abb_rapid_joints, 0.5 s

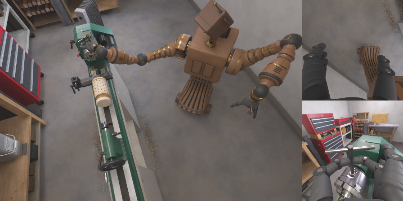R joints 86 40 47 -65 -83 132, 494 -847 846, -29 -94 -17, -96 29 2, 3, tips 0 -14 129, 23 78 145, 0 7 131, -23 78 145. L joints -2 147 114 -36 67 -76, 434 371 617, 0 0 -100, 0 -100 0, 126, tips 0 76 145, 23 -74 147, 0 -74 147, -23 -74 147. Torso joints 507. Camera 1146 97 1682, -42 -27 -87, -45 89 -6
T_ROB_R: MoveAbsJ [85.8,39.6,47.1,-65.3,-82.8,132.1], vmax, fine, tool0;
T_ROB_R: g_MoveTo 2.8;
T_ROB_R: Set_thumb [0.0,-13.8,128.6];
T_ROB_R: Set_index [23.0,78.0,144.9];
T_ROB_R: Set_middle [0.0,6.8,130.7];
T_ROB_R: Set_ring [-23.0,78.4,144.7];
T_ROB_L: MoveAbsJ [-2.4,146.8,114.4,-36.2,67.3,-75.9], vmax, fine, tool0;
T_ROB_L: g_MoveTo 126.1;
T_ROB_L: Set_thumb [0.0,75.7,144.9];
T_ROB_L: Set_index [23.0,-74.1,146.5];
T_ROB_L: Set_middle [0.0,-74.1,146.5];
T_ROB_L: Set_ring [-23.0,-74.1,146.5];
Set_torso [507.4];

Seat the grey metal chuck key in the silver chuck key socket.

T_ROB_R: MoveAbsJ [85.9,39.6,47.0,-65.4,-82.8,132.0], vmax, fine, tool0;
T_ROB_R: g_MoveTo 11.1;
T_ROB_R: Set_thumb [0.0,-18.3,128.1];
T_ROB_R: Set_index [23.0,78.5,144.7];
T_ROB_R: Set_middle [0.0,11.7,130.5];
